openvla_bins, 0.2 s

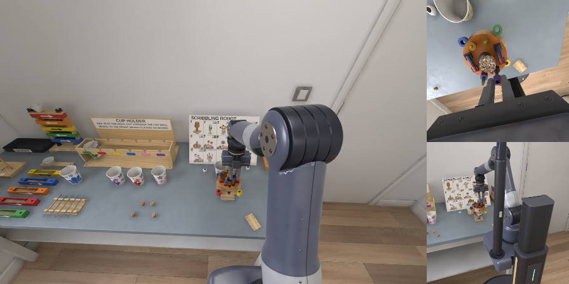R 90 149 701, 0 87 48, 100 2 -3, 17. Base. Camera 1528, 0 -76 -65

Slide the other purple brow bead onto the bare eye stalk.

128 122 123 128 128 128 0 128 128 128
